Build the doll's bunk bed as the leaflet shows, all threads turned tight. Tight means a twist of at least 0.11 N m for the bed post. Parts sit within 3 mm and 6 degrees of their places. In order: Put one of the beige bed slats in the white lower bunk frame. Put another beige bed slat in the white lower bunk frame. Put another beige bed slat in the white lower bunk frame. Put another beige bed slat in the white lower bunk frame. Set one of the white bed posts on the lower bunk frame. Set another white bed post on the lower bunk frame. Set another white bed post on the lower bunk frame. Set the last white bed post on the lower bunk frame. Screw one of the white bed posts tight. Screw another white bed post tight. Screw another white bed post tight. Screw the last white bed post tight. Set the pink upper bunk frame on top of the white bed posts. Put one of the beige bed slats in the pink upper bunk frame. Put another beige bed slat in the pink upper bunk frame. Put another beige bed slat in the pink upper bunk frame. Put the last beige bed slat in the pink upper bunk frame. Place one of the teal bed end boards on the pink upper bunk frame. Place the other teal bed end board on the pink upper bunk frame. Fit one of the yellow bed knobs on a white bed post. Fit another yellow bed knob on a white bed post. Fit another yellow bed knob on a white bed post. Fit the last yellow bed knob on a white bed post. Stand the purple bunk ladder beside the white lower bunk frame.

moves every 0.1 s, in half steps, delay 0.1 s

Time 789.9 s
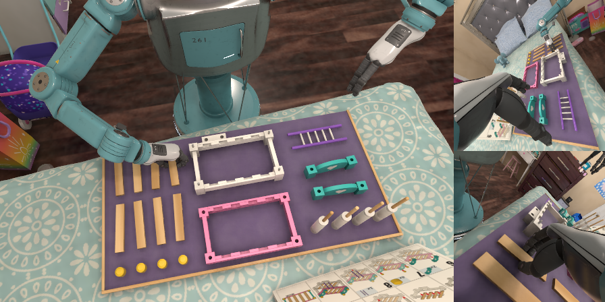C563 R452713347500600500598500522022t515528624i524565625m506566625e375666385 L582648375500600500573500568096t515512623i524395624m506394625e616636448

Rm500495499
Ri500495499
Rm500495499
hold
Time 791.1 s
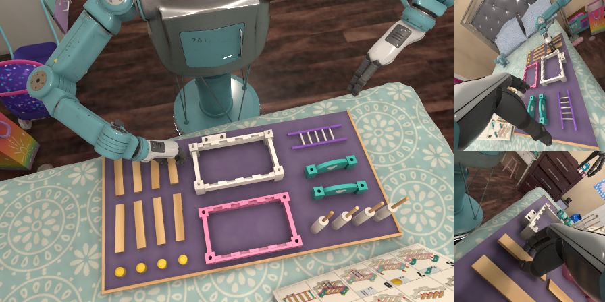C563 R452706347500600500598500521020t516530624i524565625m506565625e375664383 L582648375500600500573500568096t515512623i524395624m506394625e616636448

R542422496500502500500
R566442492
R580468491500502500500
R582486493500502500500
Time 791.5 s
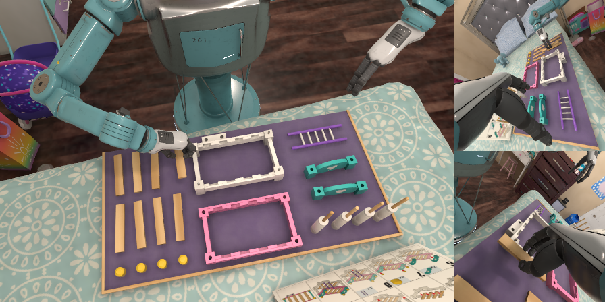C563 R465693346499600500598501520020t516530624i524565625m506565625e384661375 L582648375500600500573500568096t515512623i524395624m506394625e616636448

R578502492
R574518492500502498500e556506475
R560532495500504498500
R534540496
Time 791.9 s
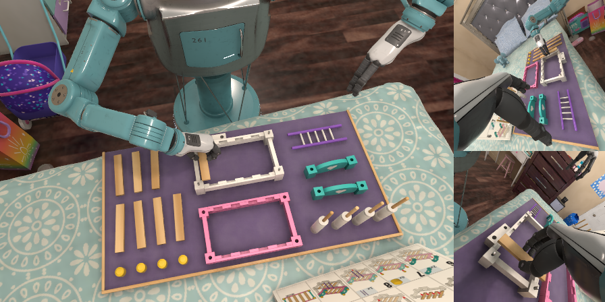C563 R480696344500600500598500518020t516530624i524565625m506565625e396663370 L582648375500600500573500568096t515512623i524395624m506394625e616636448

R512534498
R502518500
hold
hold
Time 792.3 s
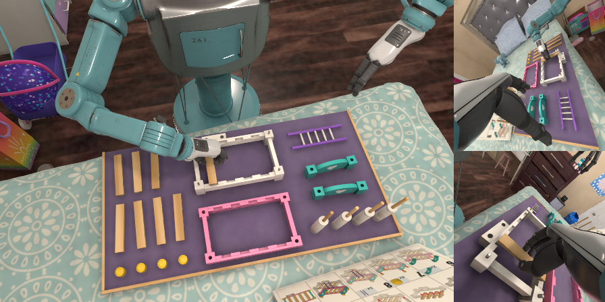C563 R482701344500600500598500518020t516530624i524565625m506565625e397665370 L582648375500600500573500568096t515512623i524395624m506394625e616636448

R498500502497498496500
R498502502495498495500
R500504502495498497500
R500506500
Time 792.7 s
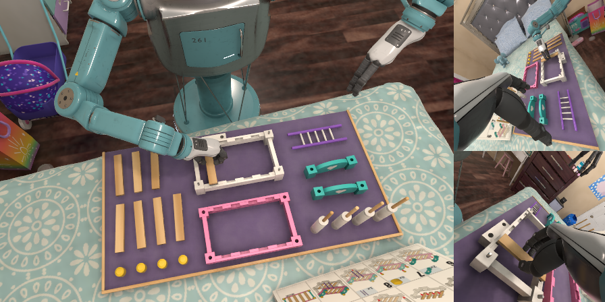C563 R482701344502600497598498519020t516530624i524565625m506565625e396666371 L582648375500600500573500568096t515512623i524395624m506394625e616636448

R500508500m499494498
R500508500
hold
R500502500
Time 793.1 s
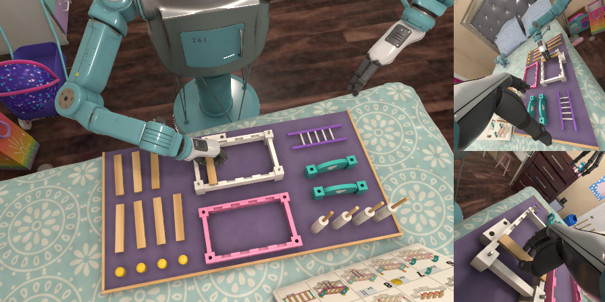C563 R482703344502600497598498519020t516530624i524565625m506564625e396666371 L582648375500600500573500568096t515512623i524395624m506394625e616636448

hold
hold
R500500500500498500500
hold
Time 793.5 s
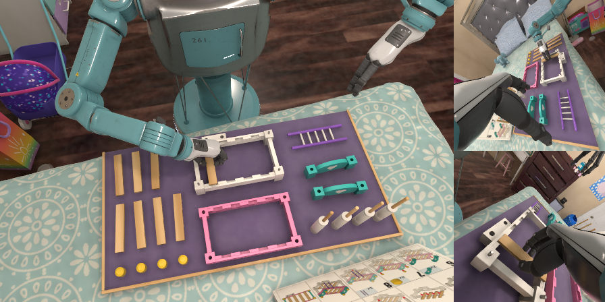C563 R482703344502600497598498520020t516530624i524565625m506564625e396667371 L582648375500600500573500568096t515512623i524395624m506394625e616636448

R502500500500498500500
R502502500
hold
hold
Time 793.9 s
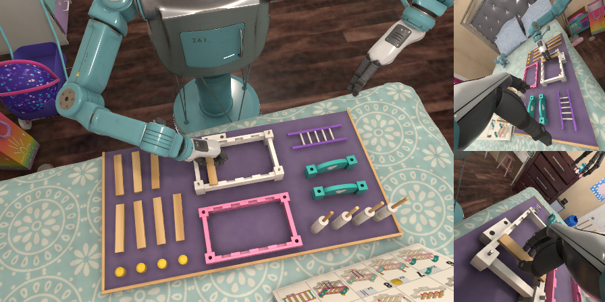C563 R482703344502600497598498521020t516530624i524565625m506564625e397667371 L582648375500600500573500568096t515512623i524395624m506394625e616636448

hold
R500504500
R500506500
R500506500
R500504500t500507498i499497499m500496498
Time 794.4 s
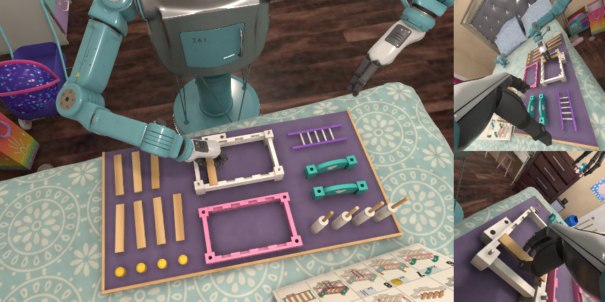C563 R482704344502600497598498521020t516530624i524565625m506564625e397667371 L582648375500600500573500568096t515512623i524395624m506394625e616636448

Rt500502500i500499500m500499500
Rt500499500i500501500m500501500
Rt500499500
Rt500498500i500502500m500502500
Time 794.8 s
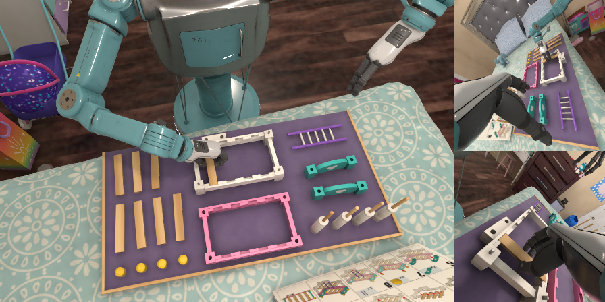C563 R482704344502600497598498521023t516528624i524566625m506565625e397667371 L582648375500600500573500568096t515512623i524395624m506394625e616636448

Rt500498500i500503500m500503500
Rt500497500i500504500m500503500
Rm500503500
R500496500t500497500m500502500
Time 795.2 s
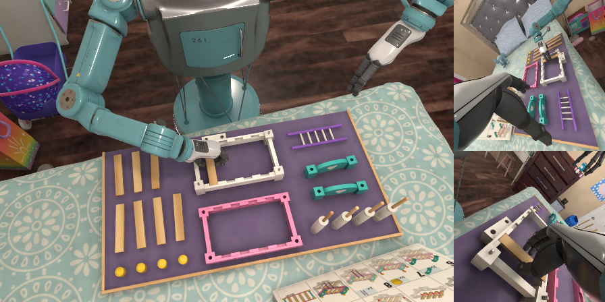C563 R482704344502600497598498521029t515525624i524570625m506569625e397667371 L582648375500600500573500568096t515512623i524395624m506394625e616636448

R498480498t500497500i500502500m500503500
R494460491i500501500
R482454469
R467460443502502502500
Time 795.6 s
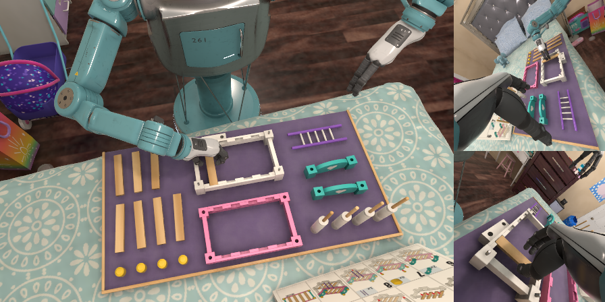C563 R480697341502600497598498521033t515523624i524571625m506571625e397664370 L582648375500600500573500568096t515512623i524395624m506394625e616636448

R452476419502504502500
R443492405502506502500m501500500
R438500396503506504500
R440504395501504504500
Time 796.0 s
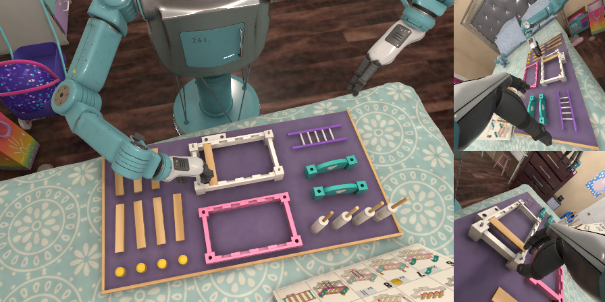C563 R468694322501600500598499517034t515523624i524571625m507572625e399659367 L582648375500600500573500568096t515512623i524395624m506394625e616636448

R448524410500504502500
R461546432500504502500
R477554462
R491548483
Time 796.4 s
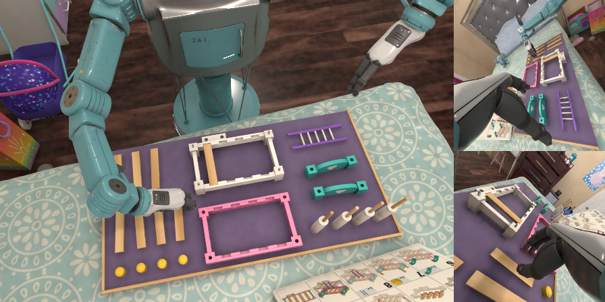C563 R460702307501600501599499515034t515523624i524571625m507572625e408657364 L582648375500600500573500568096t515512623i524395624m506394625e616636448

R497530496
hold
hold
hold
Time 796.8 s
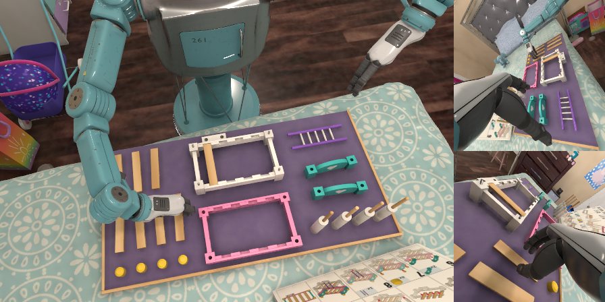C563 R459706307500600500599500515034t515523624i524571625m507572625e409658364 L582648375500600500573500568096t515512623i524395624m506394625e616636448

R502516498
R502530498t500502500i500497500m500497500
R502536498t500504500i500495500m500495500
R500532500m500495500
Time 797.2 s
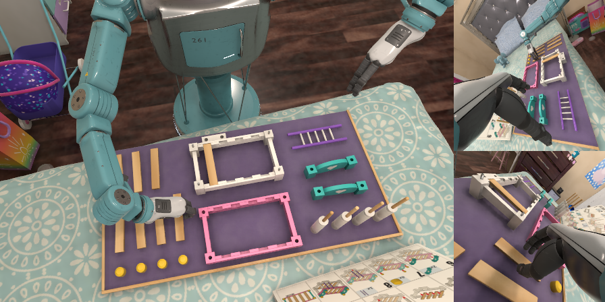C563 R460711306500600500599500515030t515524624i524569625m507569625e411660364 L582648375500600500573500568096t515512623i524395624m506394625e616636448

R500520500t500504500i500495500m500495500
Rt500503500m500496500
Rt500503500
Rt500501500m500499500
Rt500505499i499497499m499498499
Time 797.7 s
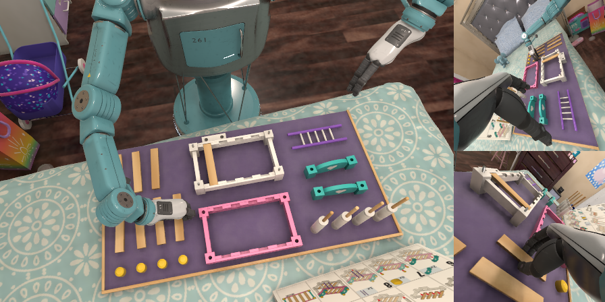C563 R460713306500600500599500515020t515528624i524564625m506564625e411661365 L582648375500600500573500568096t515512623i524395624m506394625e616636448

R500502500t500509498i499495499m499496498
Rt500510498m499495498
Rt501511497i499494498m500494498
hold
Rt501511497
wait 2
R500500500
R500496500
R500492500
R500484500
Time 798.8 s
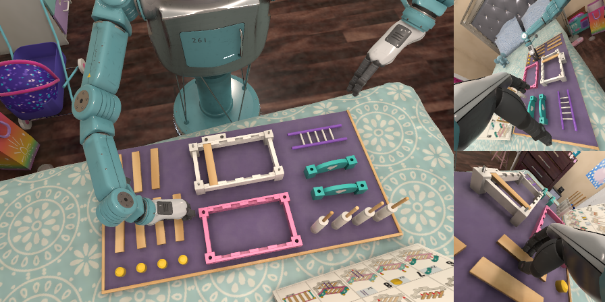C563 R460713306500600500599500515020t515529624i524563625m506563625e411661365 L582648375500600500573500568096t515512623i524395624m506394625e616636448

R500470500e487484496
R503452504e483478497
R515430517e475478499
R529416533
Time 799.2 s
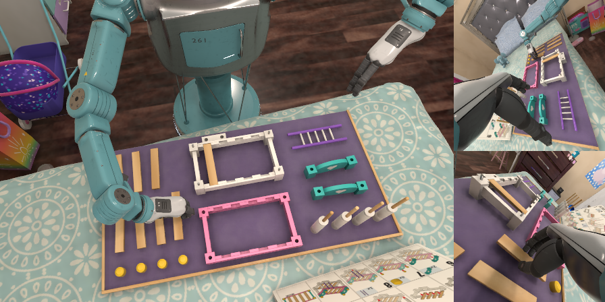C563 R460705307500600500599500515020t515529624i524563625m506563625e408657364 L582648375500600500573500568096t515512623i524395624m506394625e616636448

R545434555
R562460572500498500500
R572484582
R573496586502498500500
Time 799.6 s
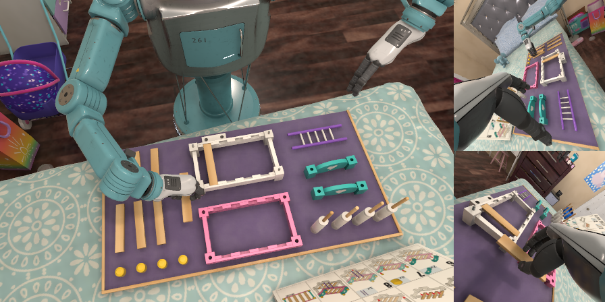C563 R471693320499600499599501516020t515529624i524563625m506563625e403658366 L582648375500600500573500568096t515512623i524395624m506394625e616636448

R578500591502496500500
R580502593e514512501
R570514582
R555526565502498498500
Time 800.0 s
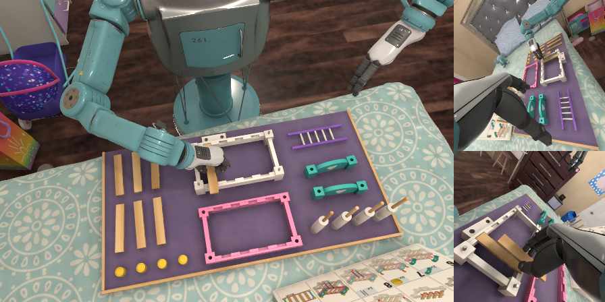C563 R488693339499600499598501517020t515529624i524563625m506563625e406661366 L582648375500600500573500568096t515512623i524395624m506394625e616636448

R534536538
R515540517
R503526506
hold
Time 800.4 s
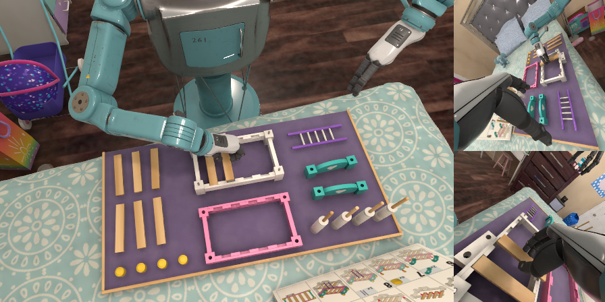C563 R494700346500600500598500518020t515529624i524563625m506563625e408665367 L582648375500600500573500568096t515512623i524395624m506394625e616636448

hold
R500500498
hold
R502500500498500502500
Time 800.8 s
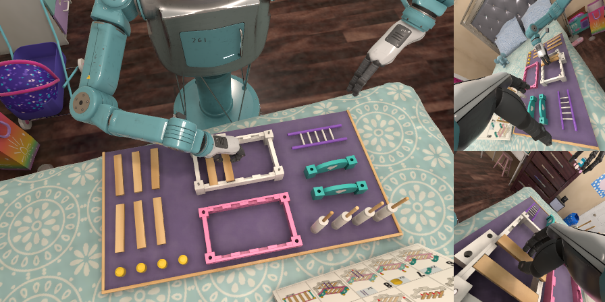C563 R494701346500600500598500518020t515529624i524563625m506563625e407665367 L582648375500600500573500568096t515512623i524395624m506394625e616636448

R502502502496498503500
R502504502
R500506500
R500508500
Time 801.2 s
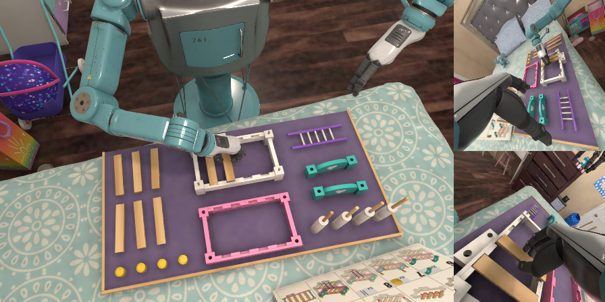C563 R495702346499600499598502519020t515529624i524563625m506563625e408665367 L582648375500600500573500568096t515512623i524395624m506394625e616636448

R500508500
R500506500
hold
hold
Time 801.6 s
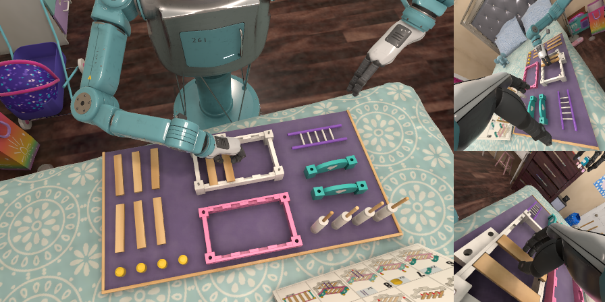C563 R495703346499600499598501519020t515529624i524563625m506563625e408666367 L582648375500600500573500568096t515512623i524395624m506394625e616636448

hold
R498500502
R498500502500502500500
hold
R500502502
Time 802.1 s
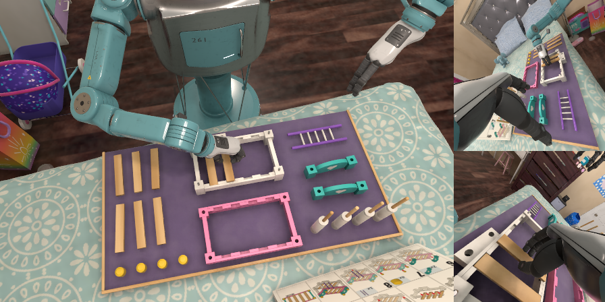C563 R494703346499600499598501518020t515529624i524563625m506563625e408666368 L582648375500600500573500568096t515512623i524395624m506394625e616636448

hold
R500502500
hold
hold
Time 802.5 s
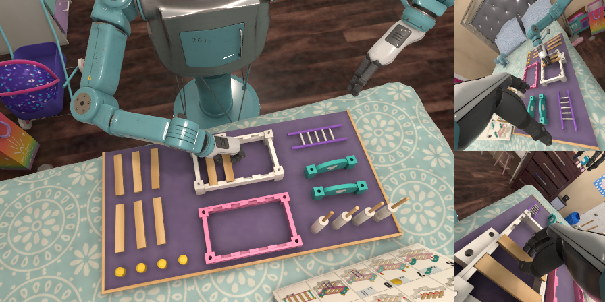C563 R494703346499600499598502518020t515529624i524563625m506563625e408666368 L582648375500600500573500568096t515512623i524395624m506394625e616636448

R500502500
R500506500
R502506500
R502504500t500509498i500496500m500496499
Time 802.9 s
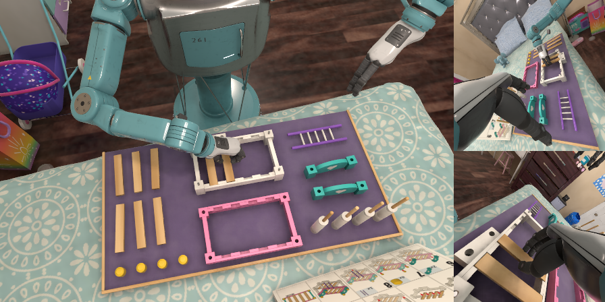C563 R495704346499600499598502518020t515529624i524563625m506563625e408667368 L582648375500600500573500568096t515512623i524395624m506394625e616636448

R500502500t500503500i500499500m500499500
Rt500499500i500501500m500501500
Rt500499500
Rt500498500i500502500m500502500
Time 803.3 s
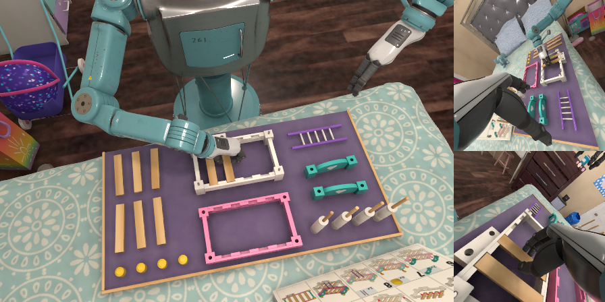C563 R495704346499600499598502518023t515527624i524564625m507565625e408667368 L582648375500600500573500568096t515512623i524395624m506394625e616636448

Rt500498500i500503500m500503500
Rt500496500i500504500m500504500
Rt500498500m500504500
Ri500503500
R498496500t500499500i500503500m500503500
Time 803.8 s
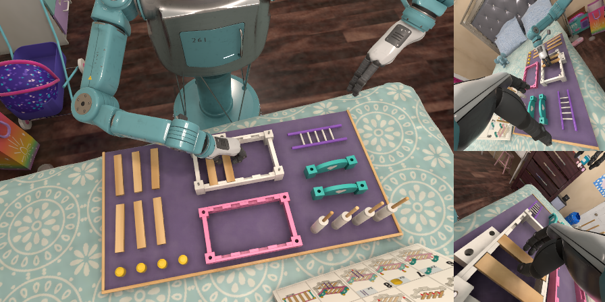C563 R495704346499600499598502518030t515524624i524568625m507569625e408667368 L582648375500600500573500568096t515512623i524395624m506394625e616636448

R492480500
R479464498t500498500
R443468499
R406482497500502500500
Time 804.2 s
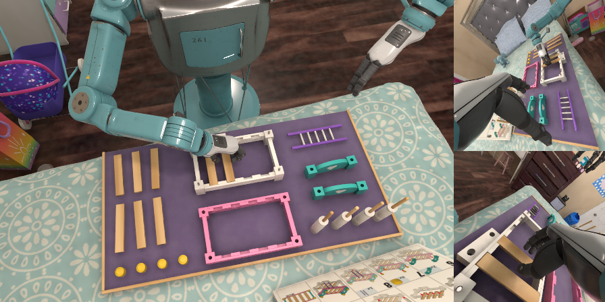C563 R491699346499600498598501518033t515523624i524571625m507571625e403665368 L582648375500600500573500568096t515512623i524395624m506394625e616636448

R379496494e397488536
R367500495502502500500e393484547
R362500493e397482556
R363502495502502500500e408480560
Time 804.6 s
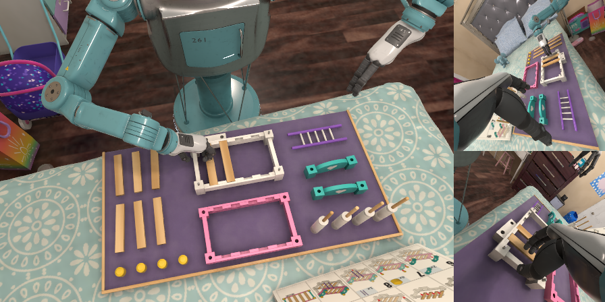C563 R465698345499600499599501516034t515522624i524571625m507571625e380662378 L582648375500600500573500568096t515512623i524395624m506394625e616636448

R375510495502502500500e421480558
R395518495
R434532496502502502500
R469540498
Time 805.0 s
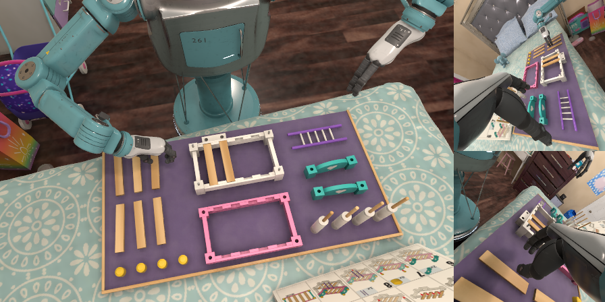C563 R440701344500600499599500515034t515522624i524571625m507571625e367659389 L582648375500600500573500568096t515512623i524395624m506394625e616636448

R490530500
R498512500
hold
hold
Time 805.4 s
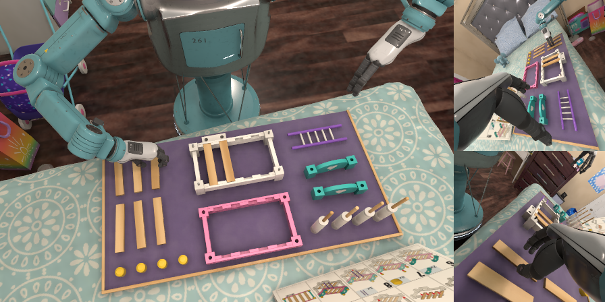C563 R438706345500600500599500515034t515522624i524571625m507571625e367660390 L582648375500600500573500568096t515512623i524395624m506394625e616636448

R500514498
R500530498t500503500i500498500m500497500
R502536500t500505500i500496500m500495500
R502532500i500496500m500495500
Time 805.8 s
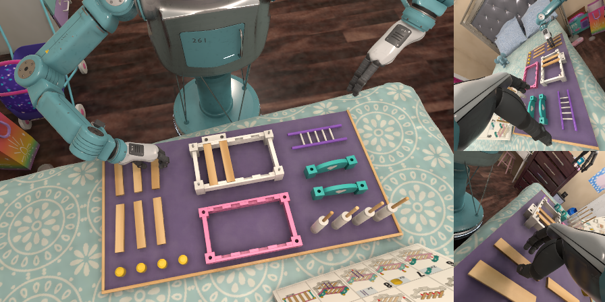C563 R438710344499600500599501515032t515523624i524570625m507570625e368662390 L582648375500600500573500568096t515512623i524395624m506394625e616636448

R500520500t500505500i500496500m500495500
Rt500501500i500498500m500499500
Rt501503499m500498499
Rt501508498i499497499m500496498
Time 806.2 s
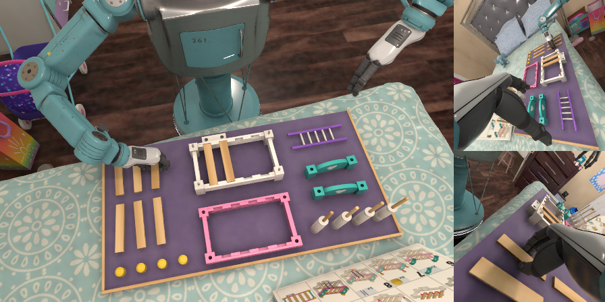C563 R438713344499600500599501515023t515527624i524566625m507566625e368662390 L582648375500600500573500568096t515512623i524395624m506394625e616636448

Rt501512497i499495499m500494498
hold
Rt500509498i500495499
hold
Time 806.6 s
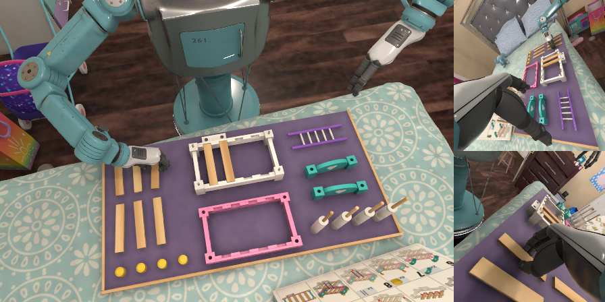C563 R438713344500600500599500515020t515530624i523565625m507565625e368662390 L582648375500600500573500568096t515512623i524395624m506394625e616636448

Rt500509498i500495499
Rt501510498i499495499m499494499
hold
hold
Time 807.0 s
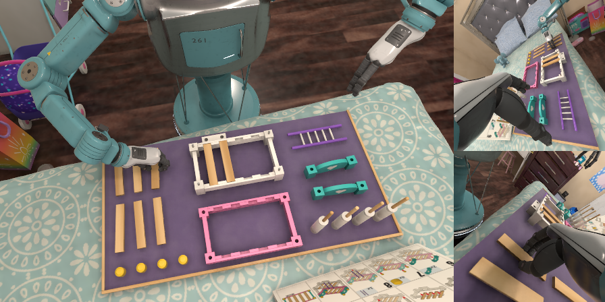C563 R438713344500600500599500515020t515530624i524565625m507564625e368662390 L582648375500600500573500568096t515512623i524395624m506394625e616636448

R500498500
R500492500
R500484498
R500468500
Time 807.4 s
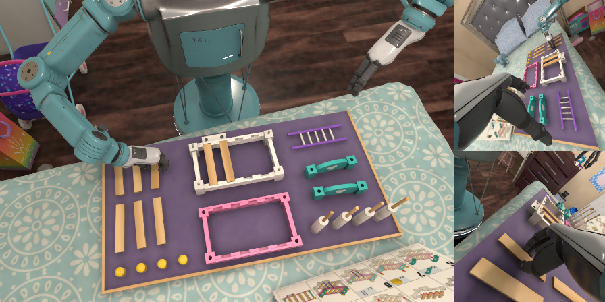C563 R438712344499600500599501515020t515530624i523565625m506564626e368662390 L582648375500600500573500568096t515512623i524395624m506394625e616636448

R506452501
R525430501
R545418504500498500500
R576434504e539488456
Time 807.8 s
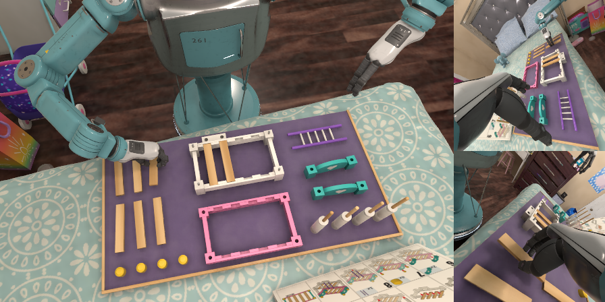C563 R442700345499600500599501515020t515530624i523565625m506564626e369659386 L582648375500600500573500568096t515512623i524395624m506394625e616636448

R601462506
R615484507500498498500t500510497m500494497
R620494508
R623498507500498500500
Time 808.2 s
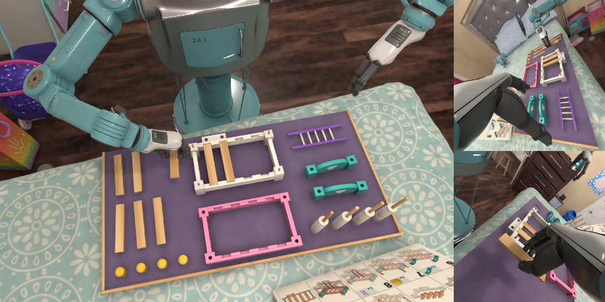C563 R463693346500600500599500516020t515529624i523565625m506564625e384660375 L582648375500600500573500568096t515512623i524395624m506394625e616636448

R628500509500498500500
R628500509
R623502507500498498500e602498469
R609512506e592498479
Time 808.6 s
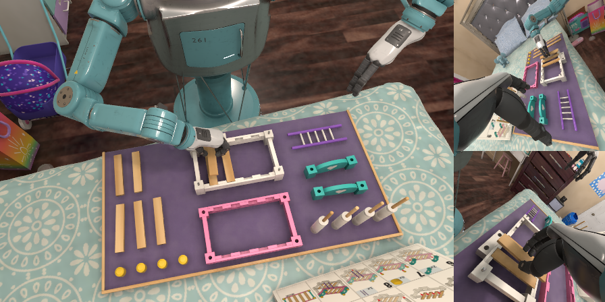C563 R490693347499600500598501517020t515529624i523564625m506564625e407662366 L582648375500600500573500568096t515512623i524395624m506394625e616636448

R589526506
R554538504
R522542500
R504528499
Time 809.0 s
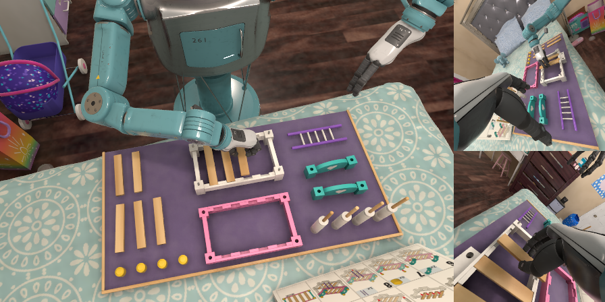C563 R506698348499600500598501518020t515529624i523564625m506564625e418664365 L582648375500600500573500568096t515512623i524395624m506394625e616636448

hold
hold
hold
R500500498500494500500
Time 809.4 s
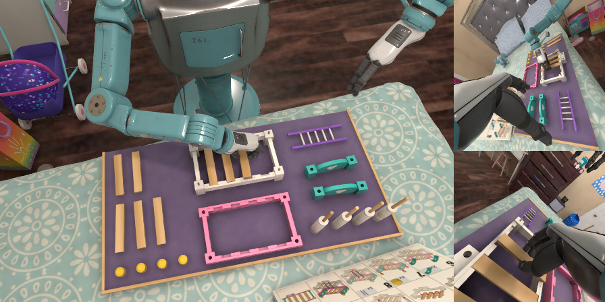C563 R507701348500600500598500518020t515529624i523564625m506564625e418665365 L582648375500600500573500568096t515512623i524395624m506394625e616636448

R500500498502490500500
R500502500
R500506500500498502500t499511497m500495498
R500508500
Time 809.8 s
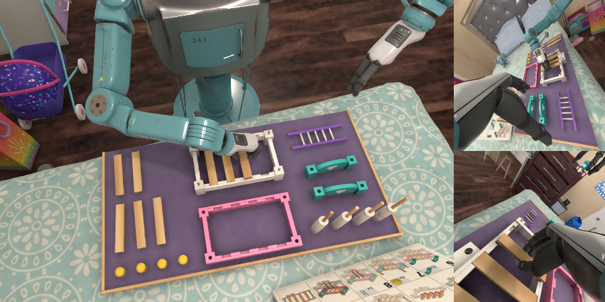C563 R507701348500600501597500522020t515529624i523564625m506564625e419665365 L582648375500600500573500568096t515512623i524395624m506394625e616636448

R500508500
hold
hold
R500500500
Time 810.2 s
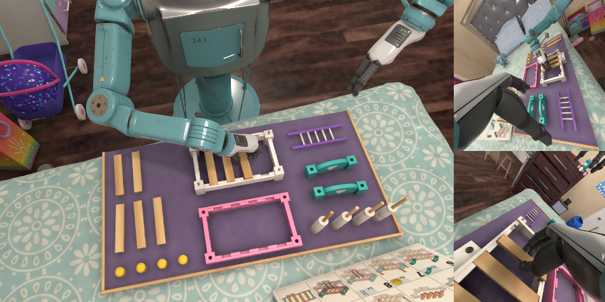C563 R507702348499600501597501523020t514530624i523564625m507564625e419665365 L582648375500600500573500568096t515512623i524395624m506394625e616636448

R500496500
R500494500
R500494500
hold
R500498500
